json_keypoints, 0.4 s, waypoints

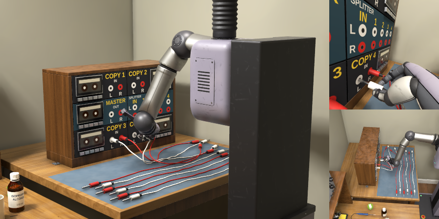R 585 -183 875, 70 -13 -71, 3 -98 21, 2, tips 15 29 104, 14 50 105, 6 38 53, -9 36 47. Base. Camera -802 1023 1334, 71 -68 -19, -69 -72 0
{"arm": {"points": [501.6, -167.7, 959.4, 585.0, -171.7, 872.5, 585.7, -193.7, 877.1], "thumb": [14.5, 28.9, 104.2], "index": [13.7, 50.4, 105.5], "middle": [5.8, 37.6, 52.9], "ring": [-8.7, 35.9, 47.0]}, "base": [0.0, 0.0, 0.000]}

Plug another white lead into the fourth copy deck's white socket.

{"arm": {"points": [522.7, -168.7, 959.4, 606.3, -173.1, 872.8, 607.2, -192.6, 877.0], "thumb": [14.5, 38.1, 101.3], "index": [14.6, 39.7, 101.7], "middle": [5.8, 37.7, 52.4], "ring": [-8.7, 35.7, 47.3]}, "base": [0.1, 0.0, 0.000]}
